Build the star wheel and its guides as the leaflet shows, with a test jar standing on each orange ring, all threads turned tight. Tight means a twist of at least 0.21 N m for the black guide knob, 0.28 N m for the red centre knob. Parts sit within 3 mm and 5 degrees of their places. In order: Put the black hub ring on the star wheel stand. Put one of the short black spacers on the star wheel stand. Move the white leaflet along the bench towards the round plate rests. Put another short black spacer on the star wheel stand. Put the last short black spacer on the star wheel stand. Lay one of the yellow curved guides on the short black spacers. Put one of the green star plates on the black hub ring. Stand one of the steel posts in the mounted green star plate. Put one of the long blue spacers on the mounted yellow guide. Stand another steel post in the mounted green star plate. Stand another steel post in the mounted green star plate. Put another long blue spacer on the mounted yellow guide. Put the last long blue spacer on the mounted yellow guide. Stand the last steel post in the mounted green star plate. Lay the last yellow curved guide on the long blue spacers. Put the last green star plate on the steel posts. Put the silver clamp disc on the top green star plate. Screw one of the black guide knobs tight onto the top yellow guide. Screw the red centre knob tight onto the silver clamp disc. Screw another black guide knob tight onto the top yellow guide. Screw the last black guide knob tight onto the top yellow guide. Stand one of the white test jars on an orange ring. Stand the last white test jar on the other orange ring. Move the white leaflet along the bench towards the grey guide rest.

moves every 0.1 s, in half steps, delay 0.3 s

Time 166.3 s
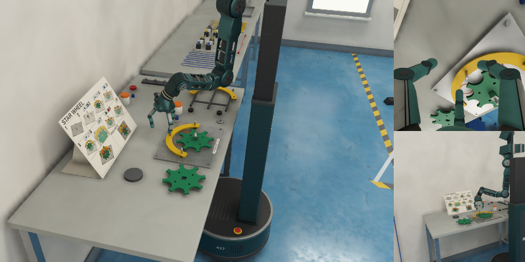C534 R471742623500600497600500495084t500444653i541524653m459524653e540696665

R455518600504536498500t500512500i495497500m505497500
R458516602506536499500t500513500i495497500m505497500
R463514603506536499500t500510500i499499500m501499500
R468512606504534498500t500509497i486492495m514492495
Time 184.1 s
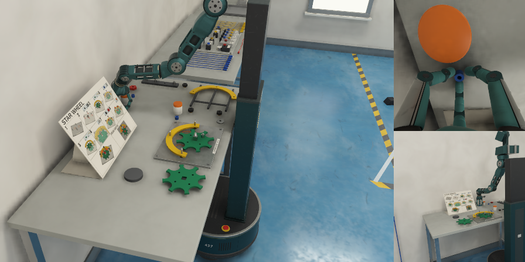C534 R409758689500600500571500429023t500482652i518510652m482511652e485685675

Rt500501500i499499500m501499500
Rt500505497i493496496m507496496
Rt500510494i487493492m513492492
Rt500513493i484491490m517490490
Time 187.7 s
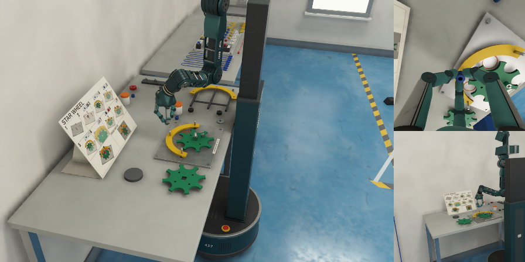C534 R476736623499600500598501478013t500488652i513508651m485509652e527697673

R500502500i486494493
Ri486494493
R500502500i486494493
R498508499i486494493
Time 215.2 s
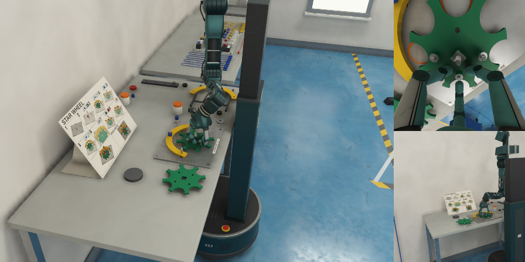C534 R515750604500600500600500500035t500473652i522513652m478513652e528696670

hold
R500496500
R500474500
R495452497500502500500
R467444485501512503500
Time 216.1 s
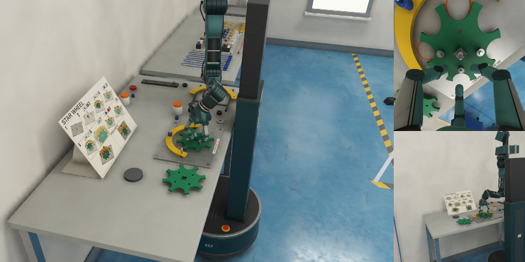C534 R513742603499600500600501496049t500467652i529517653m472516652e528696667

R406510558508536506500
R416508571510536507500
R423508579509534508500
R428510582506536509500
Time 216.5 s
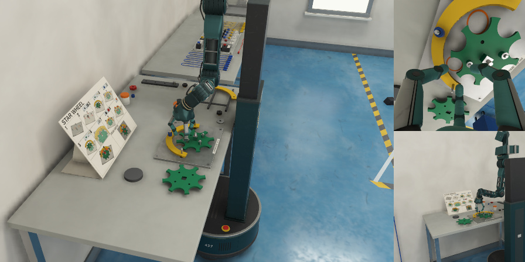C534 R493740604497600503596504472049t500467652i529517653m472516652e525696661

R430512583506536509500
R430512583505536511500
R428510582504536512500
R432504584503536514500
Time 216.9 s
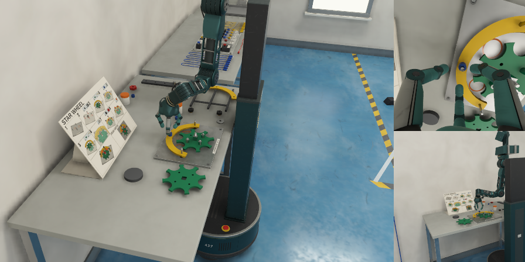C534 R476742620494599510585510449049t500467652i529517653m472516652e523696664

R437498588503536514500
R442492591500536514500
R444488595500534514500
R449484598501532513500
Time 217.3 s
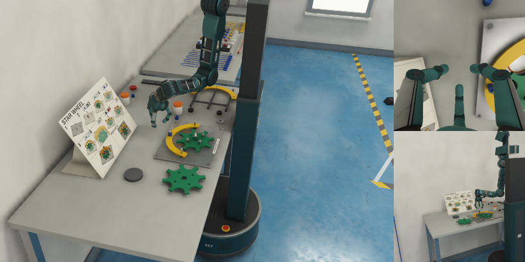C534 R461744638490599514568517428049t500467652i529517653m472516652e522696667

R451480599501530510500
R452480598498528506500
R450482596498526503500
R449484598497526501500
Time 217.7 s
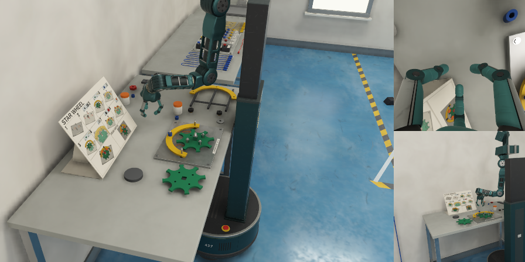C534 R449742658486597517546522414049t500467652i529517653m472516652e520696669

R448486600496524499500
R448488600494520498500
R449490601493518496500
R454492601492516494500
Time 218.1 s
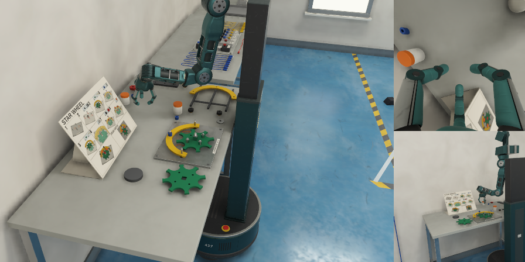C534 R439738679487598518527521406049t500467652i529517653m472516652e514695670

R456494603490516493500
R459500605487514494500
R463508603487510494500
R468526591489508495500
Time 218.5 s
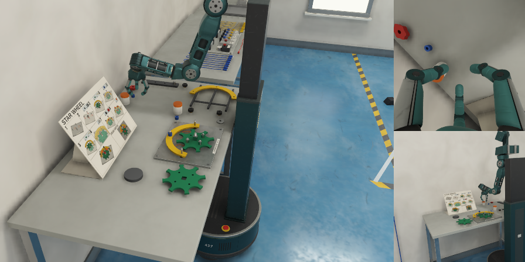C534 R428736700493599513515514402049t500467652i529517653m472516652e500692674

R473544573489506495500
R483552544492502497500
R491546518
R497528501500500500500
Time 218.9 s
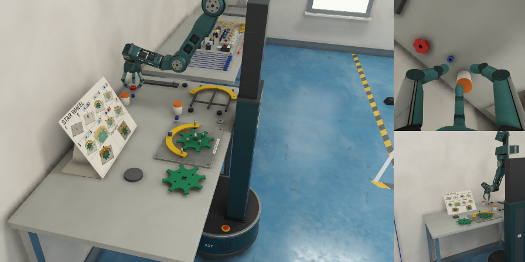C534 R421738721499600504507504400049t500467652i529517653m472516652e487685684

hold
hold
hold
R500518500t500502500i497498500m502499500
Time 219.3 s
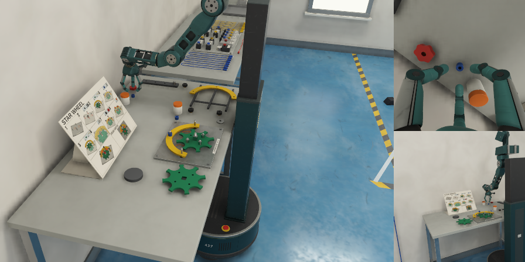C534 R418747727501600500506500400049t500467652i529517653m472516652e481681689

R498536499t500504500i495497500m504498500
R498540499t500504500
R497532501t500504500i495497500m504498500
R498528499t500504500i495497500m504498500
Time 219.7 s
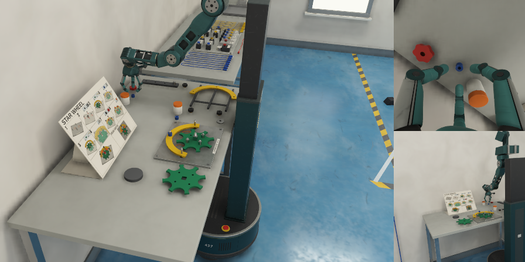C534 R418749727500600500506500400049t500467652i528516653m472516652e481681689

R500524500t500504500i495497500m504498500
R500514500t500504500i495497500m504498500
Rt500504500i495497500m504498500
Rt500504500i495497500m504498500
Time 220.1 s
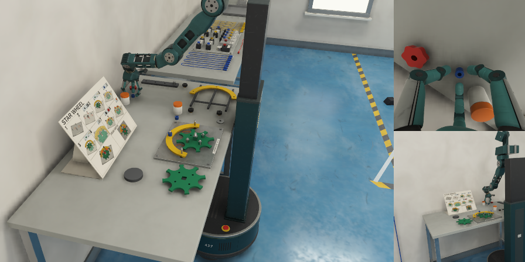C534 R418756727501600500506500400037t500472652i522513653m476514652e479679690

Rt500504500i495497500m504498500
Rt500504500i495497500m504498500
Rt500504500i495497500m504498500
Rt500504500i495497500m504498500
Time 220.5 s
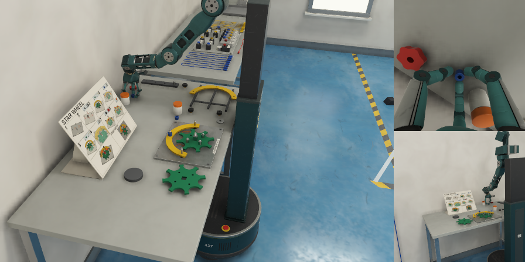C534 R418758727500600500506500400026t500478652i516509653m481511652e478679690

Rt500499500i499499499m504497500
Rt500503499i495497497m504498498
Rt500508496i489494493m510494494
Rt500514494i484491490m515491491
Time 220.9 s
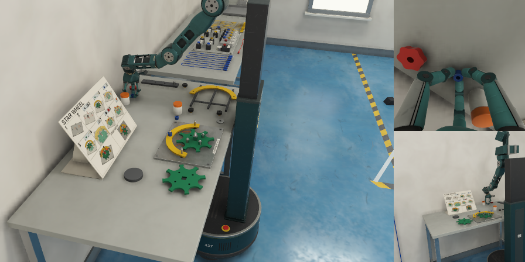C534 R418758727500600500506500400017t500482653i512507653m484509653e478679690

Rt500513494i484491490m515491491
R500496500m514492492
R500478500i485491491
R500458500
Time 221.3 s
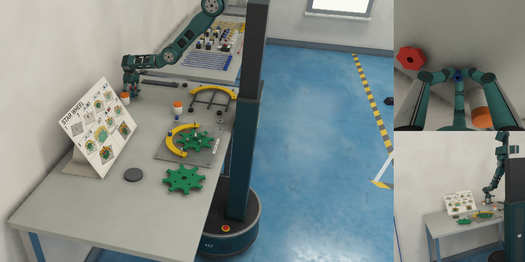C534 R418758727500600500506500400014t500482652i510506652m487508652e478679690

R503448499
R511448495500498500500
R528452487500494500500
R547462473503490499500
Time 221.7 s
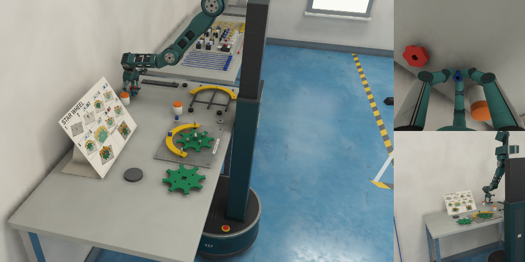C534 R418754727500600500506500400013t500482652i510506652m487508652e480680689

R563482448505482496500
R572502425506478494500
R571516412506476494500t500513494i486491491m513491492
R566524409507474497500i486490491m513491492
